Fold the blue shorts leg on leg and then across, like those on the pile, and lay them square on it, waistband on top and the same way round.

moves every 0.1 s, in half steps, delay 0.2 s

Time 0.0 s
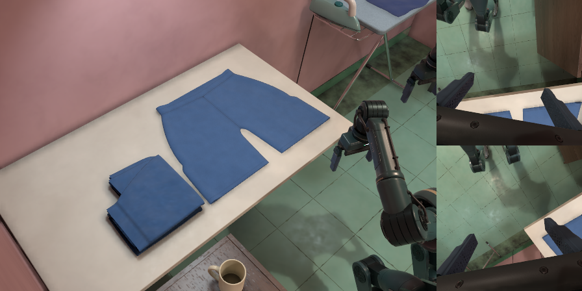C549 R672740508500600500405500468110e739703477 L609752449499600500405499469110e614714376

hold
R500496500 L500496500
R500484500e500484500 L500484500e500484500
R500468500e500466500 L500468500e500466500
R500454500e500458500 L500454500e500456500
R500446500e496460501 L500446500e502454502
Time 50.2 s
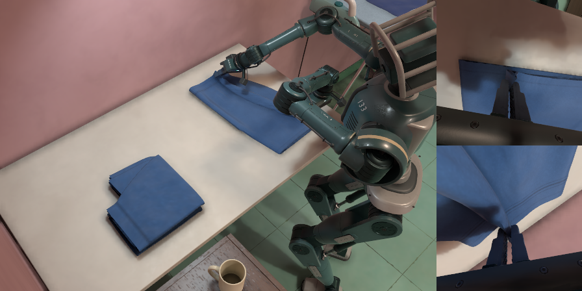C549 R510807607435571525431458441008e613736608 L603809547489599492425486435005e565731496

L500500500
R500500500500500500510 L500500500498500500511
R503500504502500498508 L505500503500500498500
R505500505503500495509 L507500505503500495514
R507500505505500495500 L507500507e500496498
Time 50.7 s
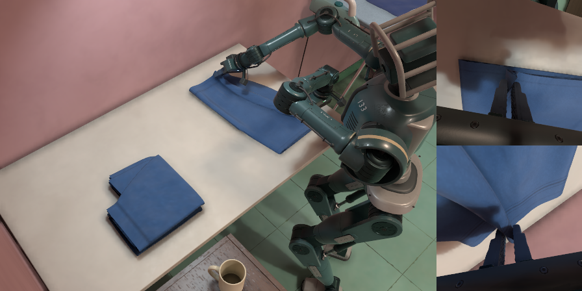C549 R510807607435571525431457441017e614736608 L603809547489599491425486435013e565731496

R507500507505500495509 L507500507504500497507
R507500507505500495500 L507500507503500495500
R507498507503500495507 L509500506503500495506
R507500505503500493500 L507500507503500495500
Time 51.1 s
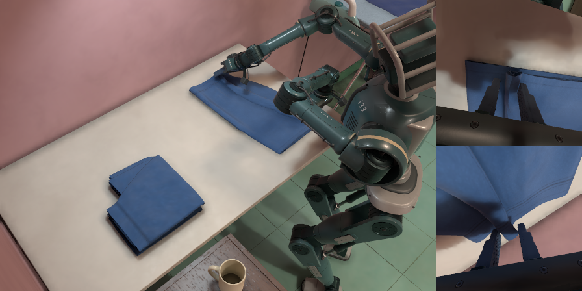C549 R512806608437573528430462440028e614736608 L605809549492599494425490435030e565731496

R509500506505500493506 L507500507503500495506
R507500507505500495500 L507500507503500495500
R507500507503500495507 L507500507504500497507
R507498507503500495500 L507500507504500497500
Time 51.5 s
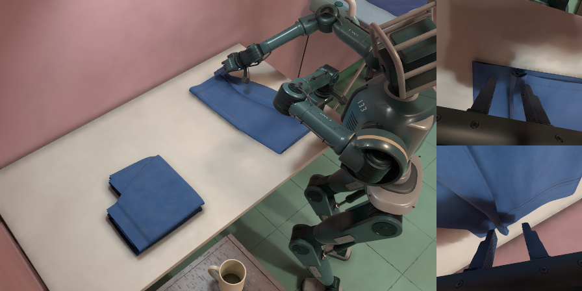C549 R514806609440575530428467439041e614734608 L607809550496600496424494435042e565732496

R507498507505500495506 L509500506503500495506
R507500505505500495500 L507500505503500495500
R507500505503500495500 L507500505504500497500
hold
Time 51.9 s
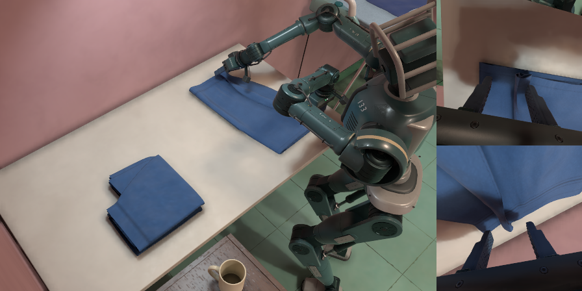C549 R515806611443576532427472438055e614733608 L608809551499600499424498435055e565733496

L502500502
hold
hold
R500502500504500497500 L500502500502500498500
R500504500505500495500
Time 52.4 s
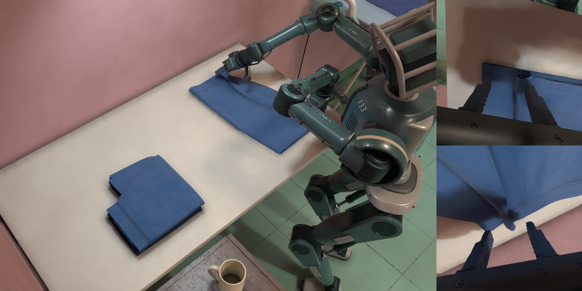C549 R516806612444576533427474437055e614733608 L609809552499600500424499435055e565734496

R500504500506500491500 L502504502502500498500
R502504502508500490500 L505504503502500498500
R505504503510500488500e490504492 L505504503502500498500
R507504505512500486500 L505502505504500497500
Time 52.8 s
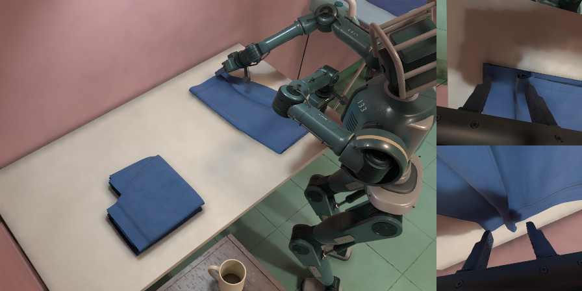C549 R516807612448577536425480436055e612733607 L609810552501600501424502435055e564734495

R507504505512500486500 L507502507503500495500
R507502507512500488500 L509502506503500495500
R510500510510500490500 L512500510505500495500
R512500512508500490500 L517500513505502495500
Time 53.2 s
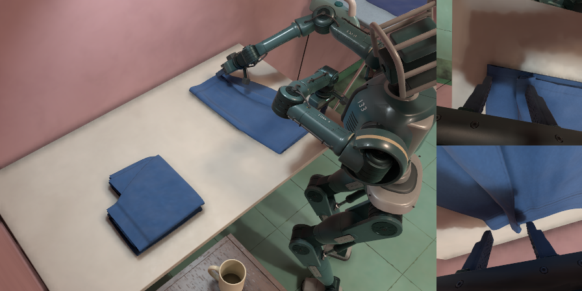C549 R517808613456579543424493435055e609733604 L611810553504600503424505435055e564735495

R515498514506500491500 L519500515505502495500
R517498515506500491500 L519498517505500493500
R519498515505500493500 L517498515505498493500
R517498513505500495500 L517500515505500495500
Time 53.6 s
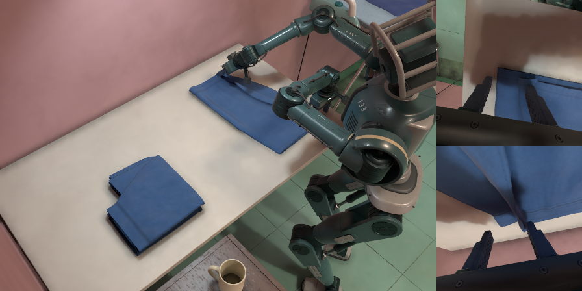C549 R520807615461579548424502435055e608732603 L614810556508599507424510436055e564737496

R514496512503500495500e508504509 L517500513503500495500
R514498512504500497500e513512514 L514498512503500495500
R512500512504500497500e512510512 L512498510503500495500
R510498508e508506509 L510498508504500497500
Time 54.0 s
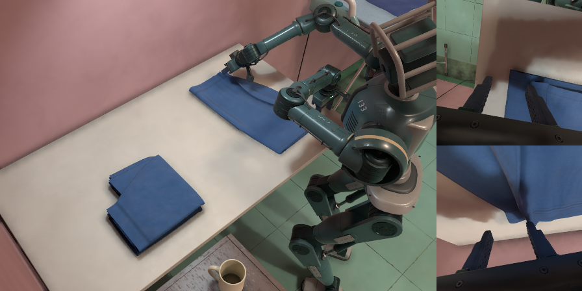C549 R524807618465579550424508435055e610732605 L618810559512599510425515436055e565739497

R509498506502500498500 L509500506504500497500
R507498505 L507500507
R503500504
hold
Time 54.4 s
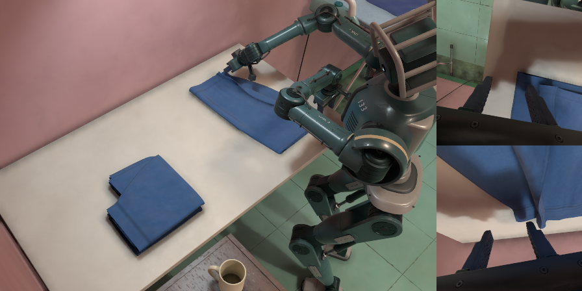C549 R526806620466578552425510435055e612733607 L620810561514598512425519436055e566739498

hold
hold
R502492500498506498503 L500492500500504500503
R502482498495512497507 L498484500500510500507
R501472496491516497500 L494476499498516502500
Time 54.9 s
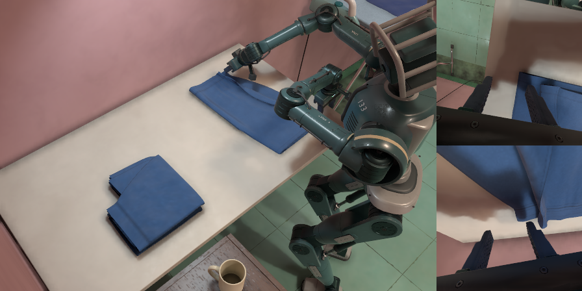C549 R526806620466579552424510435055e613733607 L620809562514598512425519436056e566740498

R503468491489520496504 L487470498496520503504
R504464489489524496500 L479468498498522502500
R505466485487526494505 L473470495499524504505
R507474481485528495500 L470474493497526505500
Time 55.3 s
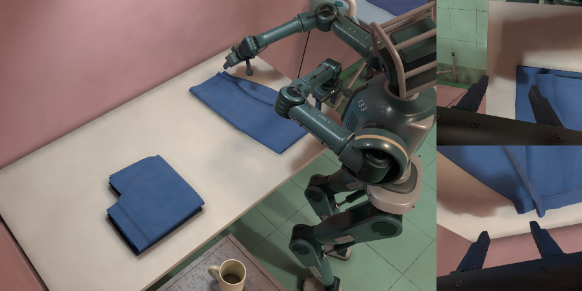C549 R527800619475583550417508446066e611731606 L618804561514599509417517446066e566738498

R509482480485528497504 L469480495497526505504e492486489
R507490481487526498500 L469488495499526504500e492486489
R503494481488528500504 L473492495501526506504
R502498479486528502500 L473496495501524506500
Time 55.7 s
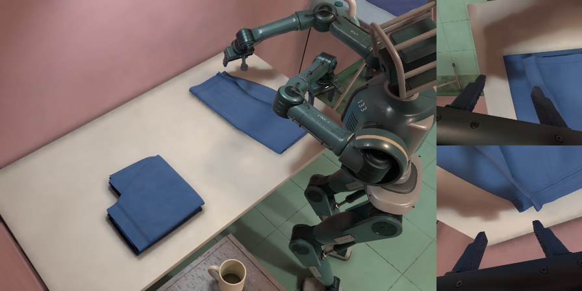C549 R529795615488589545407506463075e608730602 L612798560512599505408514463075e564735496

R502500477486528502504 L470496493501522506504
R501498473486528502500 L464496492501524506500
R500498467486528502504 L462496491503526506504
R500498465486528502500 L460496491503524504500
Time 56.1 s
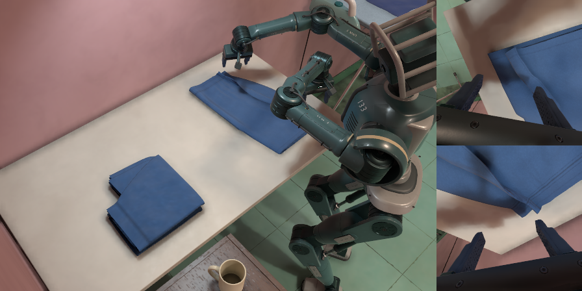C549 R529794610496593537401502484083e606730600 L605797559509599504402510481083e562734493

R502498467486528502505 L460496493501524506505
R500498467486528502500 L460496493501524506500
R500498467486528502504 L462498493501524506504
R501500469486528502500 L462498493501524506500
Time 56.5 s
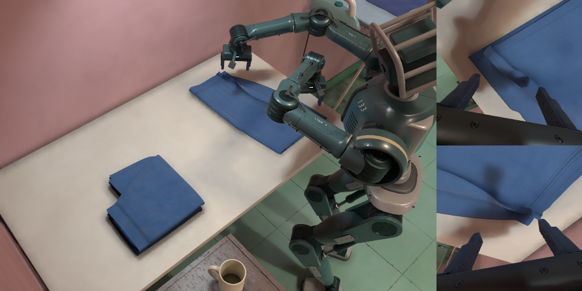C549 R529794603501596528400499505092e603731597 L596796557506600505400506500092e559733489

R501500473486526502504 L466498494501522506504
R502500475486526502500 L471498495501522506500
R502502475488528502500 L473500497501524504500
R502506475491528504500 L471506497502524502500
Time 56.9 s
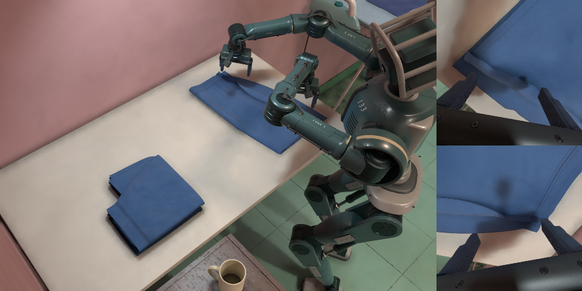C549 R529794597504598517403499526100e602732596 L589796555502600505402502518100e556733485

R503512473491528504500 L467512498502522500500
R505518473491530506500 L467516498502522500500
R506524475491530506500 L471520499502522500500e492508487
R504526479491530506500 L478522500502522500500
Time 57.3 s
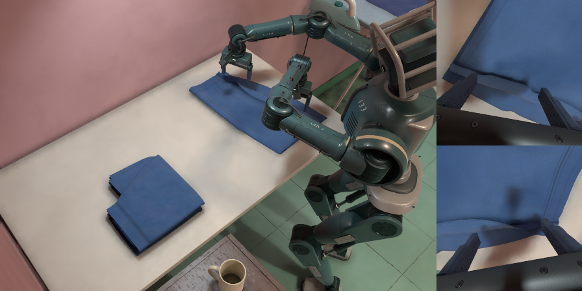C549 R530795591504600509411500546100e602733596 L582798555502600506406500535100e554735482

R503528483491528506500 L482524499502520498500
R503532491492524503500 L488526500502518498500
R501536496494520503500 L492530503502516500500
R500536498498512502500 L499530504502510500500
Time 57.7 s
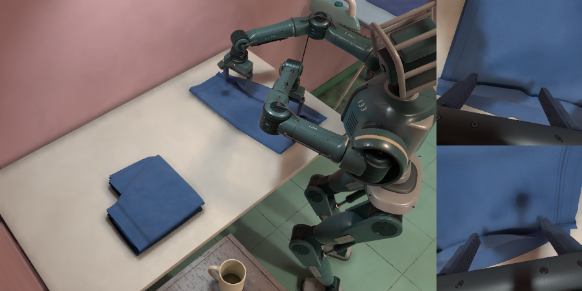C549 R531801586501600501424500565100e604736599 L577803554505600507413501550100e552737480

R500534500500506500500 L503528506500506500500
R500526500 L505522505
R500518500500502500500 L507516505500502500500
L505508503
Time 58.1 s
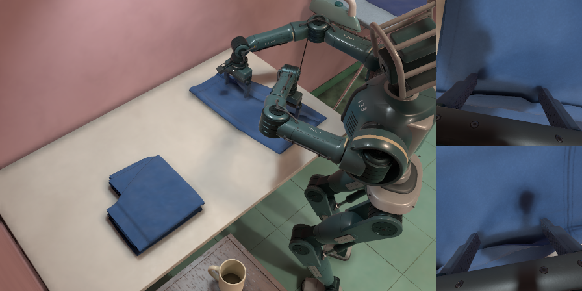C549 R531809586500600500429500571100e604740599 L577809555505600507417500556100e553742481

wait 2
R500500500
R500500502
R503500504 L502500502
R505500505500498500500 L507500505
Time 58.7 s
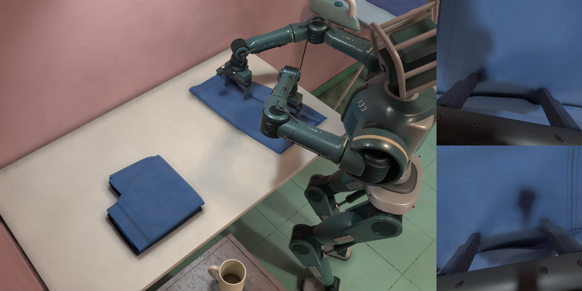C549 R531810586500600500430500571100e604741599 L578810556505600507418500557100e553743482

R507500507500496500500 L512500508
R510500508500494500500 L514502512
R514500510500494500500 L517502513
R514500512500494500500 L519500513
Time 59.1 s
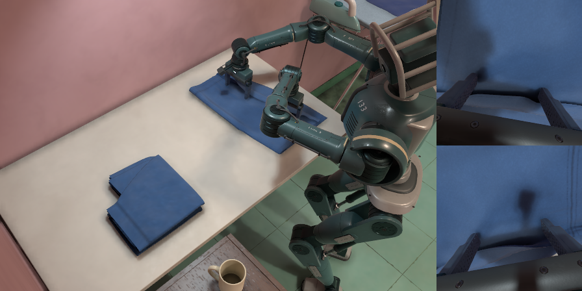C549 R532811587500600500429500570100e605741600 L579810557505600507418500557100e554743483

R514500512500494500500 L519500513
R515500514500494500500 L519500513
R515500514500492500500 L519500515
R515500514500492500500 L519500515502500500500
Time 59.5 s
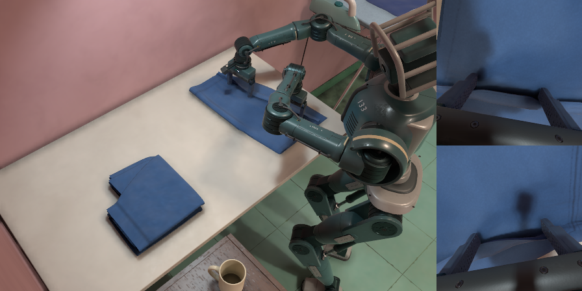C549 R535811590500600500426500567100e608740603 L583811560505600507418500557100e556744486

R517502513500492500500 L521500515504502499500e508496511
R517502513500492500500e515494514 L519500513506502497500e506496511
R517500513500494500500e514488512 L521500513506502497500
R517498513500494500500 L521500515506502497500
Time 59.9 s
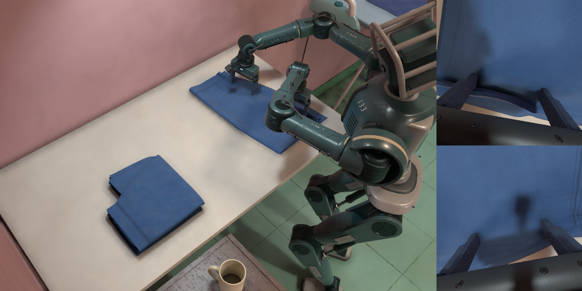C549 R538811593500600500422500562100e611740606 L587811563506599508418500557100e558744489

R519502515500492500500 L521502515503504495500
R517500515500492500500 L519500515505504495500
R517500515500492500500 L521500515507502495500
R517500513500492500500 L523498512507502495500
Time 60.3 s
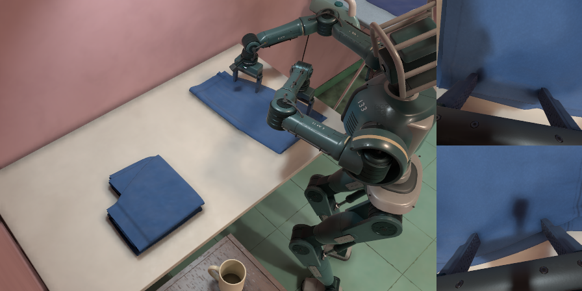C549 R542811596500600500418500558100e615739609 L592811566508599512419500559100e560744491

R517500515500492500500 L521498513509502494500
R519500515500492498500 L521500515509502494500
R519500515500492498500 L519500515509502492500
R517500515500492500500 L521500515509504492500
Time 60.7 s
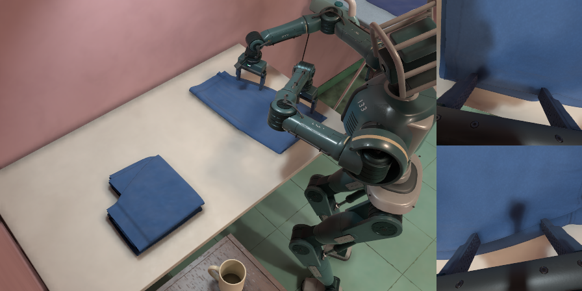C549 R546811599499600500415500553100e618738612 L596811569513598517420500560100e560746492

R515500514500494500500 L516500511509502494500
R512500510500496500500 L514498510507502495500
R510500508500496500500 L509498506505502495500
R507500507 L507500505
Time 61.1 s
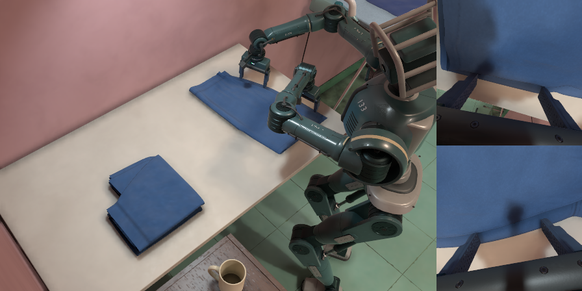C549 R550811602500600500412500548100e622738615 L600811572518596523421500562100e560748492

L505500503
hold
hold
hold
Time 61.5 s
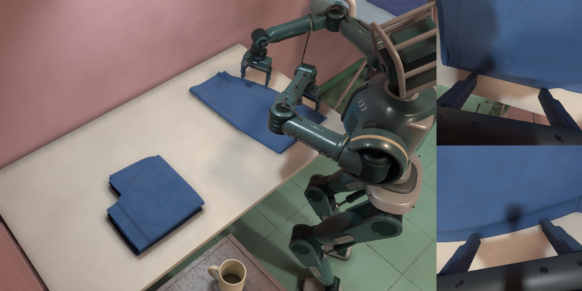C549 R551811603500600500411500546100e624738616 L602810573520595525422500562100e561750492

R498490498500500502495 L498492498
R494478499503502504486 L495482497498500502497
R486466499503506506500 L491474494496502503500
R477462498503506508487 L483470487494502503500
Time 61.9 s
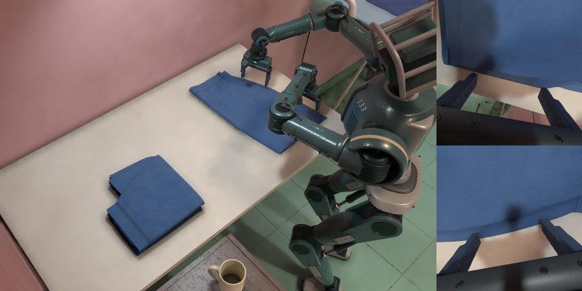C549 R551809603499600500411499546095e624738616 L601809573520595525422500562099e560749491

R465462498505508507500 L470466481493502505500
R455466496506510509491 L459468475493502505496
R450476495508510511500 L452476470493504505500
R448484495510510512491 L448482471491506508500
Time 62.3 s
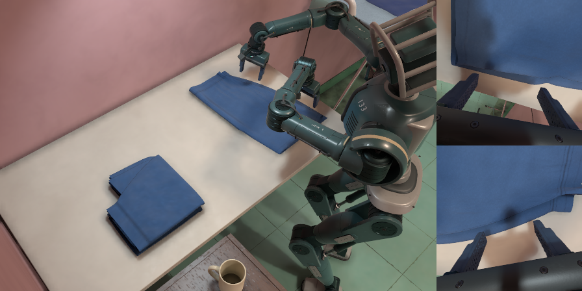C549 R545801603494600504414493551073e622735614 L597802570517596521423500564093e559745490

R449488497508510513500 L446486471491504508500
R449492497508510511491 L444490471493504505496e483482473
R451494497508510509500 L444492471495504505500e483482471
R455494496506508509490 L444492471495504505497
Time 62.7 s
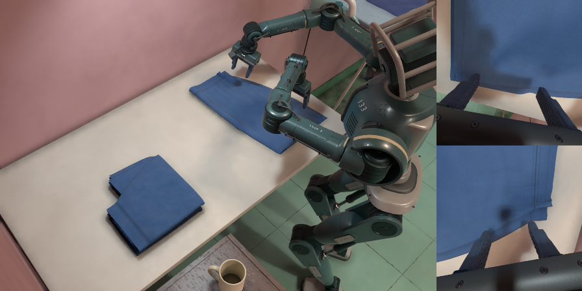C549 R534798602486598511420482557056e616733610 L585798563513598515425500566089e555741485

R457494500506508509500 L446492473495504505500
R458496502508508509490 L445494475495502505500
R460498501508508511500 L442496474493502505500
R464498502508508511491 L443496476493504505496
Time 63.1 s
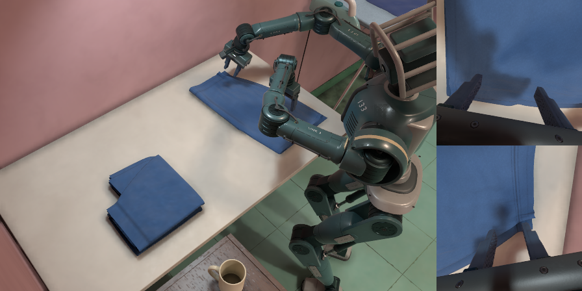C549 R523796601480597517425474561037e609734604 L573797557510599511427500568086e552738479

R471500507508508509500 L441496478495504505500
R475504511505506507491 L442500480495504505497
R478508512505506505500 L442502482495504505500
R480512514505506505500 L441502486497504505500e496492491
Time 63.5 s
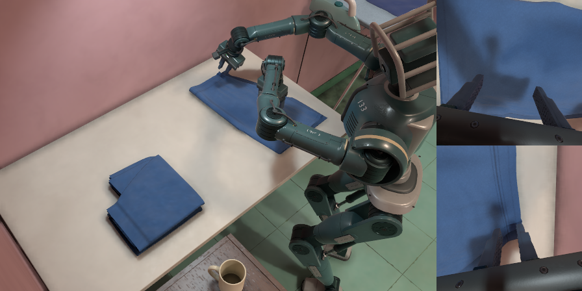C549 R516796602475594523431466564020e604735599 L560796552506600506429500570079e549737474

R482518511505506503500 L439502487497502505500
R482522511503506504500 L439502489495502505496
R485526509505506505500 L439506491495504505500
R489528508505506505500 L440508495495504507497
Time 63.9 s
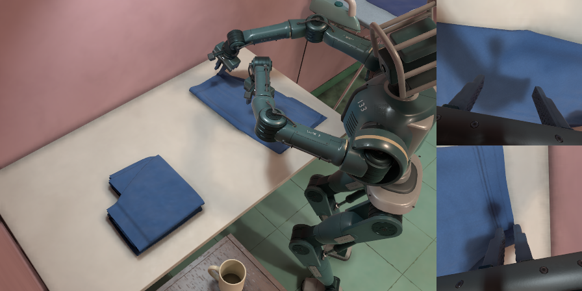C549 R512800605473592528435462566015e601737596 L547796548503600503431500572075e549737472

R497528505503504504500 L449512497
R501524504 L461514499498502502500
R505520505 L474516501
R505514505 L484514503
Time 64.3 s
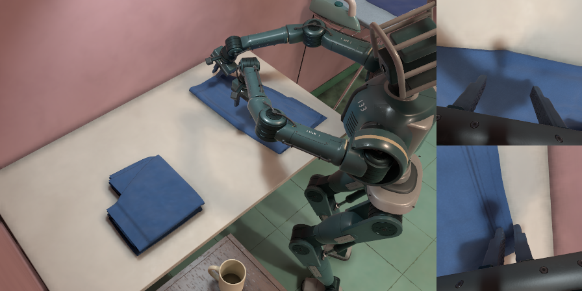C549 R510805606471591531439458567015e599741594 L535799547500600500432500573072e549738474

L492510501
L498504500500500500497
L500500500500500500497
hold
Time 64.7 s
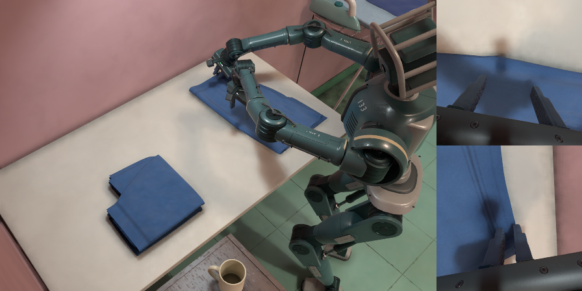C549 R511808607471591531439458567015e600742594 L532801547500600500433500574072e550740475

R500500500
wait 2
R502502502
R505502505
R506502509
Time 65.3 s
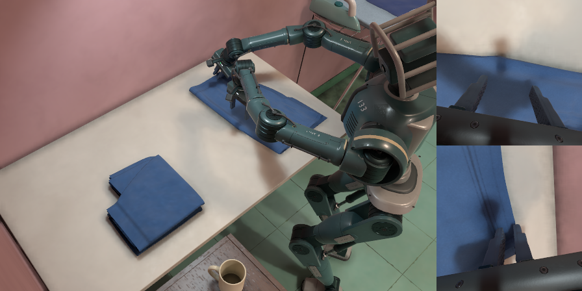C549 R511808607471591531439458567015e600742594 L532801547500600500433500574069e550740475

R508502513
R511504514
R513504514
R513504514
